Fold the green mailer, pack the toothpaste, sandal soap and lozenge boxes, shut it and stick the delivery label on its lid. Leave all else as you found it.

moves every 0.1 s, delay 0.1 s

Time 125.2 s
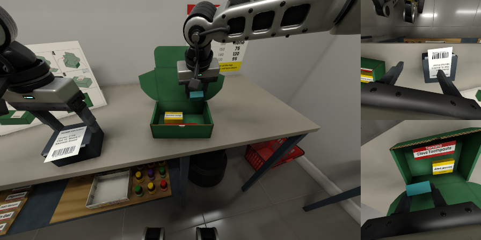C542 R514559346506594535400507496043e575497294 L434559304500600507400500503085e378510256 E500542

R500503500500500500508
R501514502500501500500
R502526503500502500500
R501533504500502500500e497511507
R501533504500502500508e496511507
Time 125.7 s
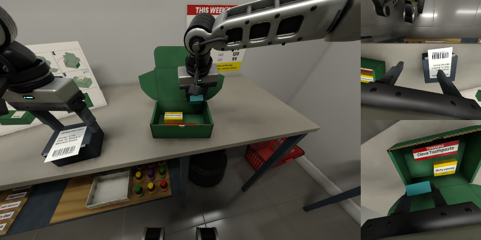C542 R515566346506594534400507498044e574501296 L434559304500600507400500503085e378510256 E500542

R501531503e496512507
R501528502500501501500e497512506
R500523501
R500518501
R500515500
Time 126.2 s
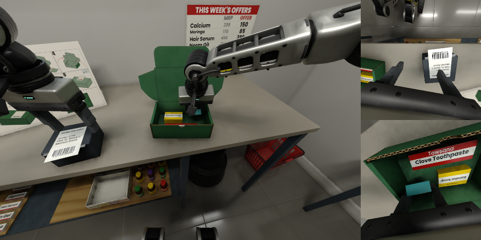C542 R515581348506594534400506500044e573506299 L434559304500600507400500503085e378510256 E500542

R500515500
R500518500
R501519500499500499510
R501512500499501499506
hold
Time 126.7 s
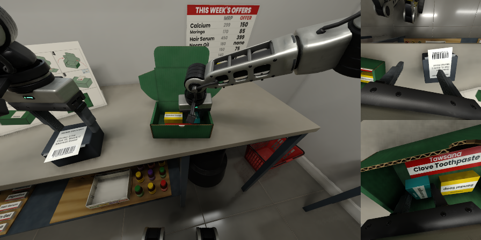C542 R515589348506594534400507500054e572510300 L434559304500600507400500503085e378510256 E500542

R500499500500500500500
R500499500
hold
hold
hold
R500473497 L511493514492489492493
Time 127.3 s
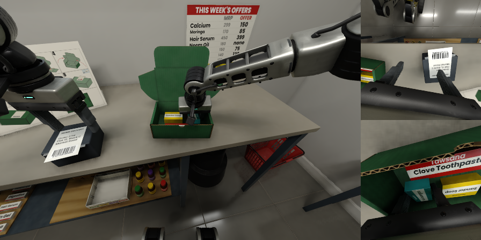C542 R515589348507594534400507501050e572510300 L434559304500600507400500503085e378510256 E500542

R501446495500499500500 L521485528483479484486
R503436495500495501500 L527481536480475480500
R506442496499489501494 L527480536480474480493
R511448502498476503500 L527480536480474480500
R515454508497465504490 L527480537480474481493
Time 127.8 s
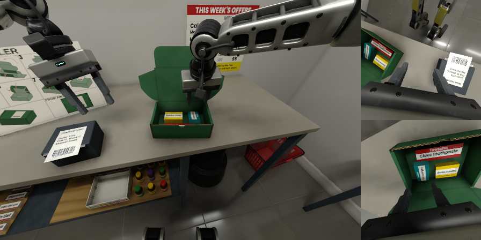C542 R518560346498594534402504482044e581500293 L447549321536591480414524456064e388505272 E500542

R519458512497460505500 L527479539481474481500
R519460512497459505496 L526478539481474480493
R520465511497459505500 L526478539481474480500e518508523
R522472512498459505500 L526478540480474480494e518508521
R527481515502460507500 L525478542480474480500
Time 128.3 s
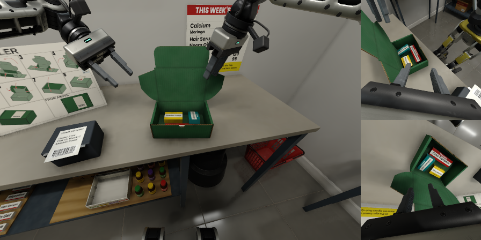C542 R528540352469594516440494421036e591505291 L462538342574563478455523414044e399509285 E500542

R531490519507461510500 L524478542481474480493
R535502521509461512500 L524477543481474480500
R535510519509464512500 L522478540482476481500
R522509512506477508500 L513487526488485488500
L504495509
